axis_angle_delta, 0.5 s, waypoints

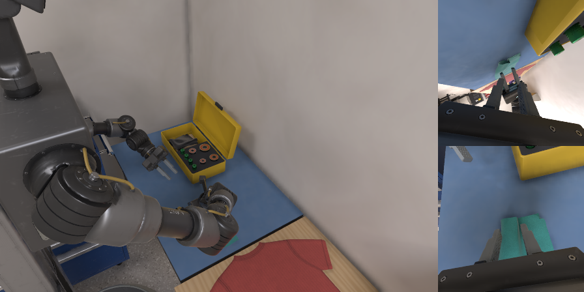R 473 72 43, 2 61 -79, 100 -1 2, 38. L 434 228 100, 36 -81 -47, 78 -2 63, 28. Base. Camera 88 -672 1072, 41 64 -65, 85 -52 3

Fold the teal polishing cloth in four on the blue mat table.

right position: 1.3 -0.7 0.0; rotation: -0.84 0.53 -0.04 2.3
left position: 0.0 0.0 0.0
base: 0.0 0.0 0.0
